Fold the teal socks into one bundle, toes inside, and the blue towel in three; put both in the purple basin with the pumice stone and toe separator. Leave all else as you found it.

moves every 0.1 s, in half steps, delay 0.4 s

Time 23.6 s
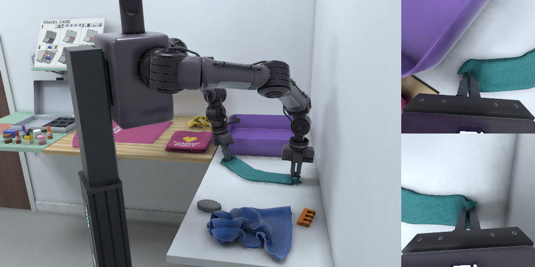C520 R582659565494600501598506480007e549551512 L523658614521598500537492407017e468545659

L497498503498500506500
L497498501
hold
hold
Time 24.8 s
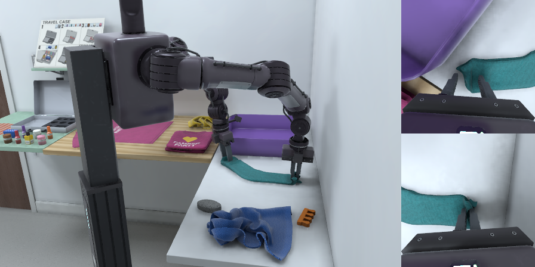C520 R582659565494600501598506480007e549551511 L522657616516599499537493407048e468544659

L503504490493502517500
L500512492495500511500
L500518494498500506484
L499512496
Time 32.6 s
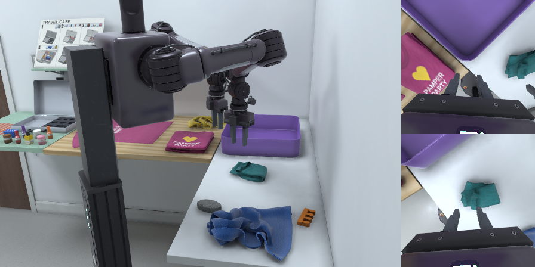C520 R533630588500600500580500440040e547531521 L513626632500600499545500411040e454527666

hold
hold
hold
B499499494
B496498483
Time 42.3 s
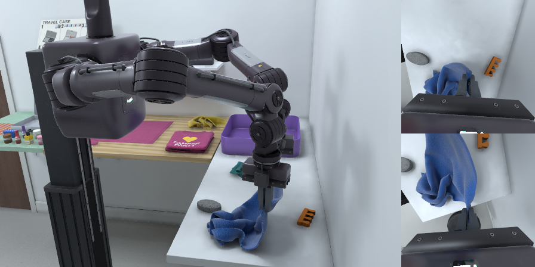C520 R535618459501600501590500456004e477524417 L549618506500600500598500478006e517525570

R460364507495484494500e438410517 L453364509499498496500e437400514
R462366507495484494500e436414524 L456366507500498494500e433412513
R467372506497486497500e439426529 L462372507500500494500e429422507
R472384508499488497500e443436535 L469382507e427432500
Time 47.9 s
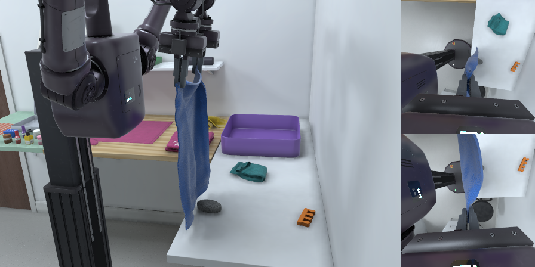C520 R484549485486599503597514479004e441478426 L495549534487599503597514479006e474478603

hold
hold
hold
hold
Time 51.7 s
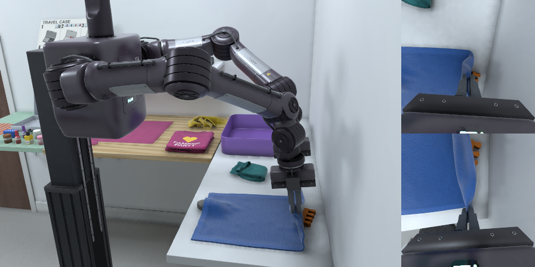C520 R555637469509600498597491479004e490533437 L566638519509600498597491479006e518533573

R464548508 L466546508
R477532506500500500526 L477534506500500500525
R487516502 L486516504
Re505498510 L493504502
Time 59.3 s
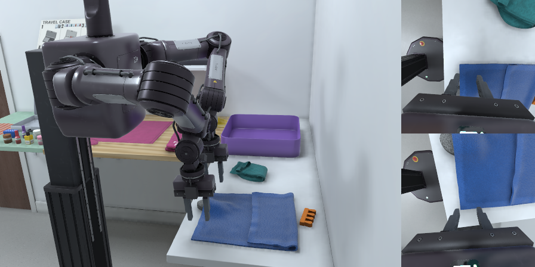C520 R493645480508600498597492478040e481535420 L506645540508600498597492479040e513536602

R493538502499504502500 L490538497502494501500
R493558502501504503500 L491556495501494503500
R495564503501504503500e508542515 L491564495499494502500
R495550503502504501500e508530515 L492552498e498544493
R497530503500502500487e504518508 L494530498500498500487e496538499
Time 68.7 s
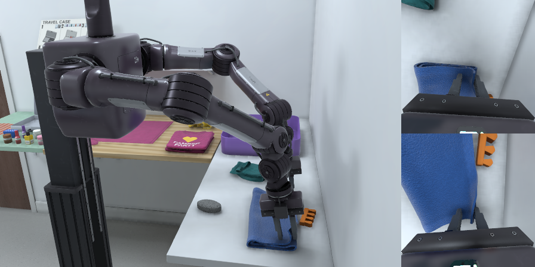C520 R556654468519598496595481475028e490544437 L567654528512599497598488484028e518546578

R478458510509550499500e493490483 L479458500507554498500
R466470517513568498509e495498482 L465470498509574497513
R464482516515580498500e491510481 L461480496509586497500
R466486517516586501505e493520483 L463486497511590497504e500480508
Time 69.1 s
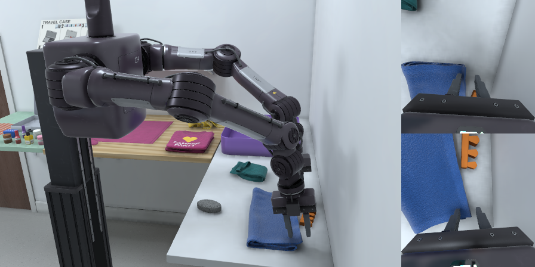C520 R562649467518598496593481467051e491543438 L574649526512599498596488476045e519542575

R465488519516588501500e493522487 L464488495512592495500e498492512
R465488519515586500500e492520485 L464488495512592495500e499486510
R465488519515582500500e493520489 L463486497512588495500e498488506
R468488515513576500500e494518492 L466486496512580495500e499490504
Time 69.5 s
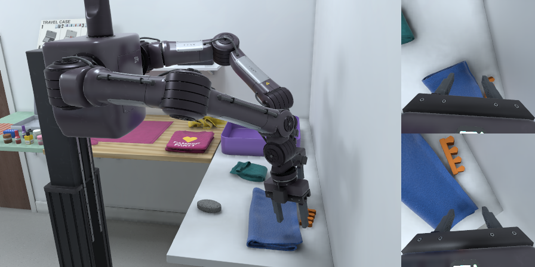C520 R556643470518598496562486423070e489543432 L567643526513599497567489426069e518534578

R476492511508558500500e498514499 L474492496509562499500
R483494507506538500500 L484494499506540500500e500500500
R491496503504518499500 L492496500503520499500e500502500
R497498501500506500500 Le501506496
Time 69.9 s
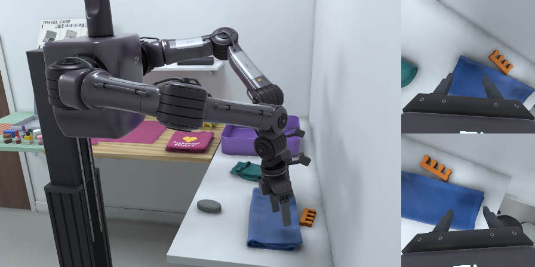C520 R549641474515599497503496400070e486547429 L559641525515599497505496400069e518530581

hold
hold
R498512499500498500500 L496512501
R498528499 L496528501500498500500
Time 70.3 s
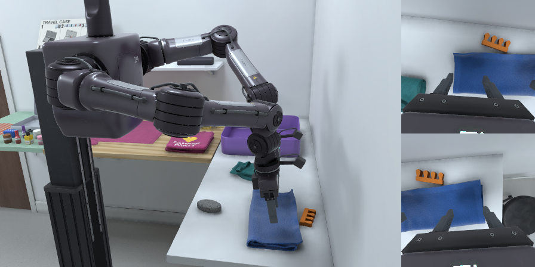C520 R546640475515599497479500402070e486548428 L557640524515599497478500402069e517530582

R498548499500496500500 L496548501500496500500
R500560500 L496560501500496500500
R500562500500498500500e502520515 L496562501e503558490
R500554500501498498500e503524518 L496554501500498500500e501560496
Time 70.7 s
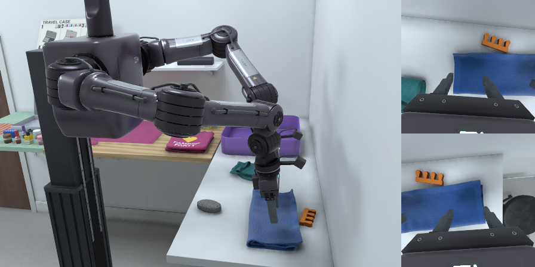C520 R546642475515599496479500402070e486550429 L556642524515599497479500402069e518532582

R500534500 L495536503e499546497
R496518501500498500490 L496518501501500498490e499530496
R497512503500498500490 L494512498500500500490
R498512506499500502490 L495512496499500502490
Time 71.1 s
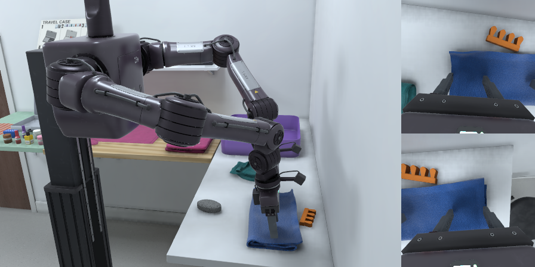C520 R547655475515599497481500402070e487556432 L556655524514599497481500402069e518543580

R498510512 L495512490
R499510516502500501500 L495512488500500500490
R498510512502500501490 L494512486500500500490
R498510514502500501490 L493512487499500502490
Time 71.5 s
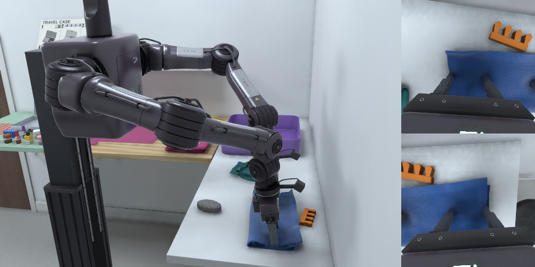C520 R547658475515599497482500402070e487557433 L556658524515599497482500402069e518546580

R499512516499500502490 L494512486499500502490
R499512518499500502490 L494512486500500500490
R499510516502500501490 L492512485500500500490
R499512516502498501490 L493512487499500502490
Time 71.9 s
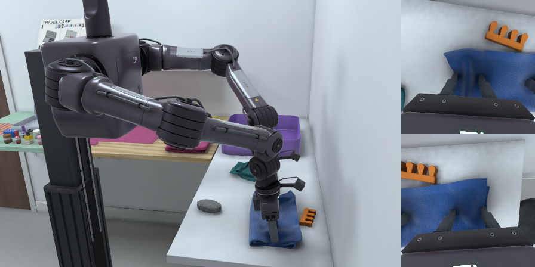C520 R547658478515599497481500402060e488557435 L555658521515599497482500402044e518546578

R498512512500498500490 L495512490499500502490
L495512496499500502490
R496512501499500502490 L494512500499500502490
R496512501501500503490 L495514503500500500491
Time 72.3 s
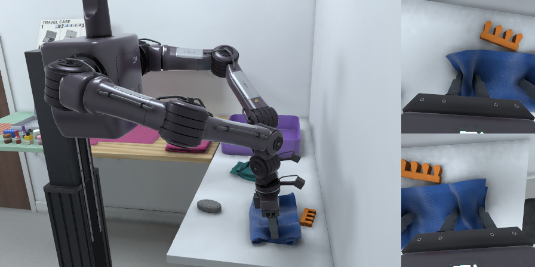C520 R548658481515599497481500402050e489558438 L555658518516599497482500402025e518547576

R496512501502500501490 L495514503502502501492
L495514503501502503493
R496512499499500502490 L495514503499500502493
R496512499499500502490 L495514503500500500493
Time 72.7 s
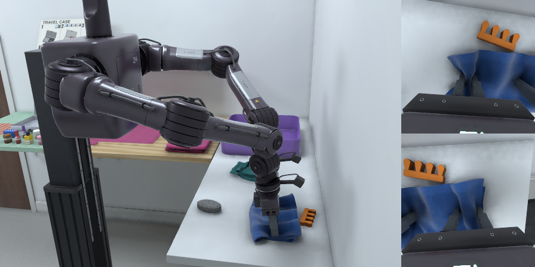C520 R548658482515599497482500402041e489558438 L555658518515599497482500402015e518547575

R496512499499500502490
hold
hold
R494512498500500500490
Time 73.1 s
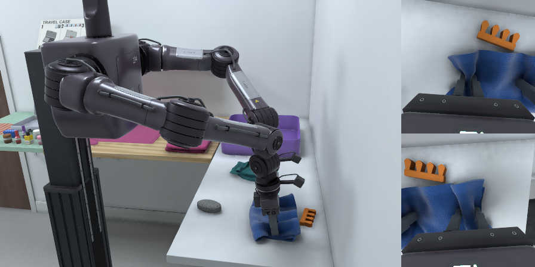C520 R548658482515599497482500402032e489558438 L555658518515599497482499402014e518547576

R494512498500500500490
R495512496499500502490
R494512498499500502490
hold
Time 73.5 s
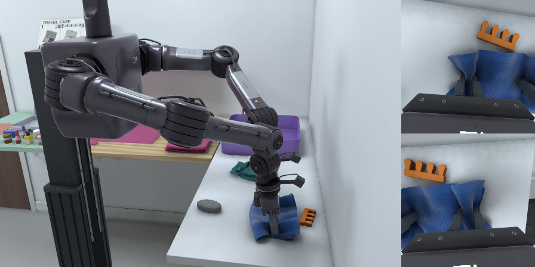C520 R548658482515599497482500402024e489558438 L555658518516599497482500402014e518547575

R496512499499502502491
R496512499499502502491
R496512499499500502492
R497512497500500500492
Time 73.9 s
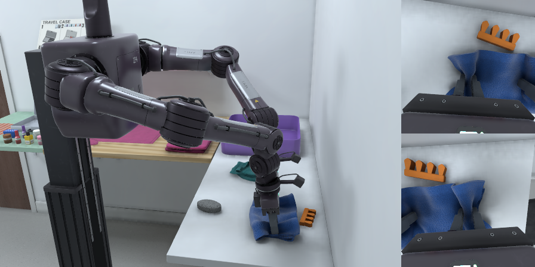C520 R548658482516599497482500402018e489558438 L555658518516599497482500402014e518547575

R497512497500500500493
hold
L495512503
R495500496 L495502503
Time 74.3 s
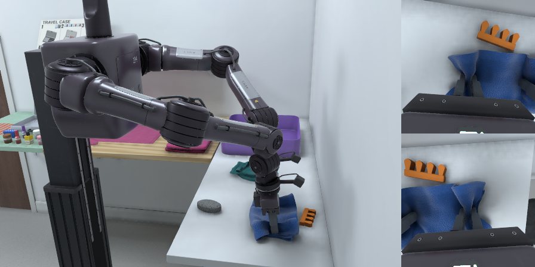C520 R548658482515599497482500402014e489558438 L555658518516599497482500402014e518547575

R495486496 L495488503
R493458496499500502500 L489458503501498503500
R487428494499496502500 L480428502500496500500
R478406491500492500500e494452467 L468408501500492500500
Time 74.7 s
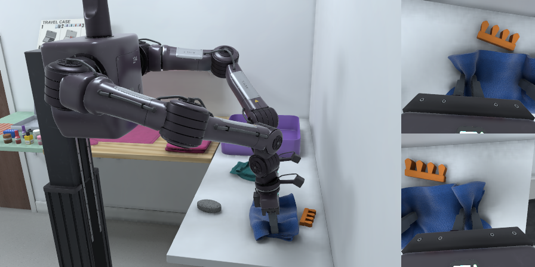C520 R548657482516599497482500402014e488558437 L555657518516599497482500402014e518547576

R468400488500488500500e489444461 L455400497502486501500
R460408486500482500500e485450460 L436408491502480501500
R451422483499474502500e478456456 L417422485502474501500
R441436480497468501500e472448454 L401436482502468501500e498464487
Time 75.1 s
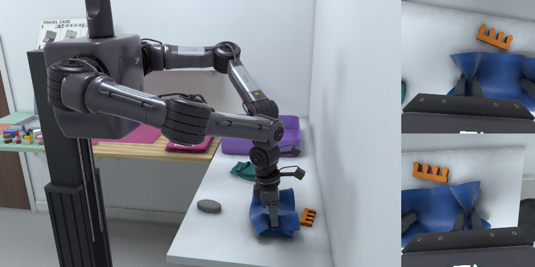C520 R547646481515599498485500401014e487551431 L553647518515599497484499401013e518539581

R433450479498464499500e467452452 L388450478502462501500e497452463
R429466480500462500500e462464453 L382468476502462501500e492440443
R432478483499462502500e466464462 L388478476502464501500e489442434
R447486488499470502500e474472475 L415486482499470502500e488458444
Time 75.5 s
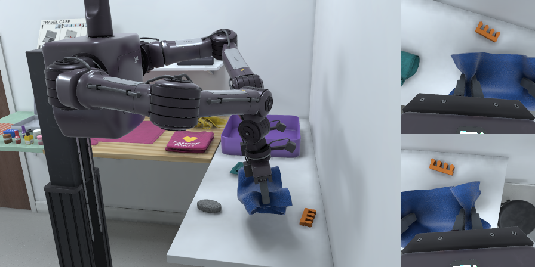C520 R538627478515599501500501400014e482539421 L537627515515599499500499400013e517529582

R467492492500480500500 L444494491499478502500e490472464
R484498497 L473500498e494488479
hold
L499500504
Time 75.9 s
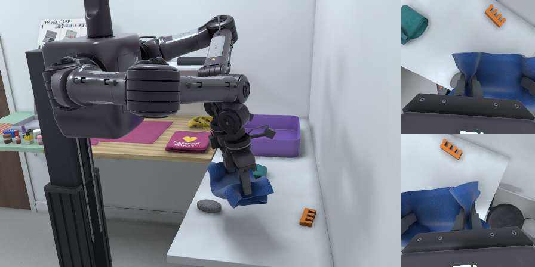C520 R523620474515599504527500404013e474532412 L513620510515599504525500403013e515517570

hold
hold
B501501502
B503503508
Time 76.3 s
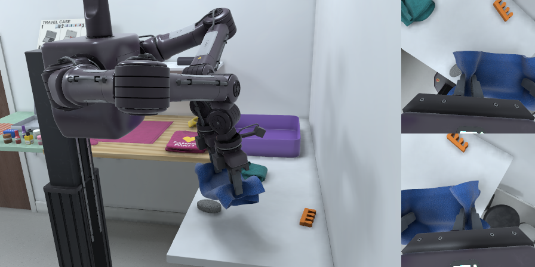C520 R520620473515599505532501405013e472531410 L508620509514599504532500405013e514515568

B507507518
B511511528
R502500507497498501500 B514515537
B517519544
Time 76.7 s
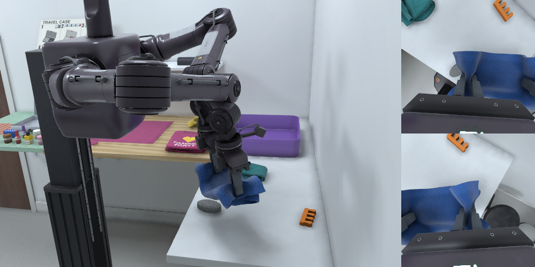C520 R521620474515599506533501406013e474531411 L508620510515599504532500405013e514515569

B520522552
B523525559
B524527565
B526529569
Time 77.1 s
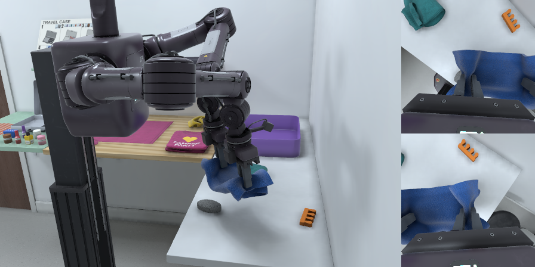C520 R533620492513599507543500410013e493531424 L517620525514599506543500409013e516515585

B527531574
B528533577
B529534579
B529534579
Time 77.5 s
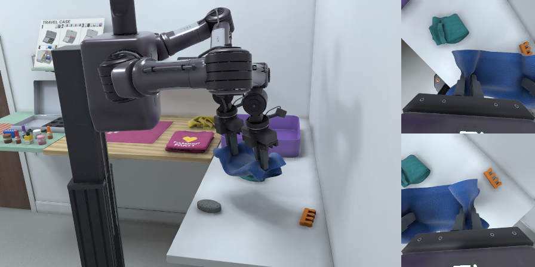C520 R547620520512599509557500418013e524531451 L525620551512599508557500418013e514515614

B528533579
B528532577
B527531574
R498498499 B526530570
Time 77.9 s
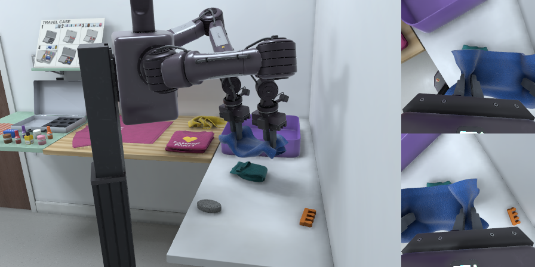C520 R559620571509599512577500437013e553531492 L530620594510599511577499436013e504515647

B524528565
B522525559
B520522553
B518519546
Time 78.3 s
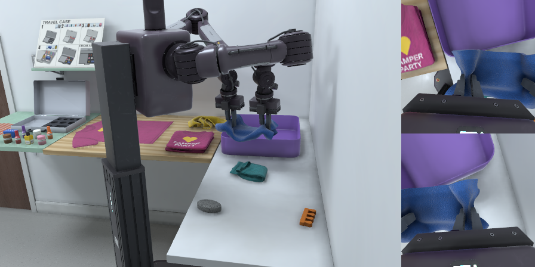C520 R559620609507599513589500454013e570531536 L526620626507599513588499453013e487515676

B514515538
B511511529
B508507520
B504504510
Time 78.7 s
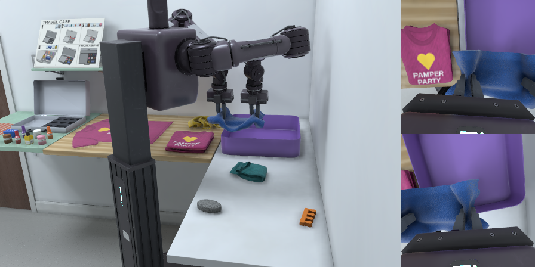C520 R552620643504599514595500470013e576531570 L516620654505599514595499470013e471515695

hold
hold
hold
hold
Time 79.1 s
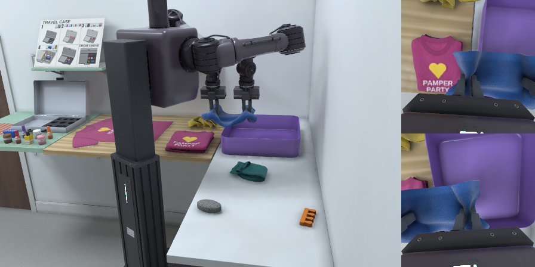C520 R548620657503599514598500478013e577531584 L511620665504599514597499478013e464515701

hold
hold
hold
hold
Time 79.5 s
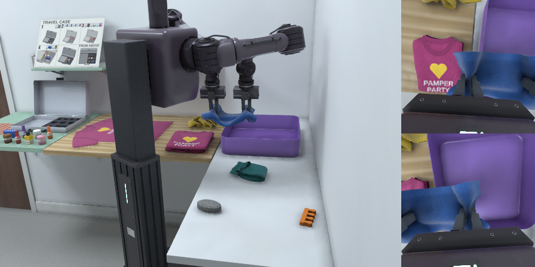C520 R548620656503599515598500478013e577531583 L511620664504599515597499478013e464515701

hold
hold
R498498499500500500500 L498500499500500500500
hold
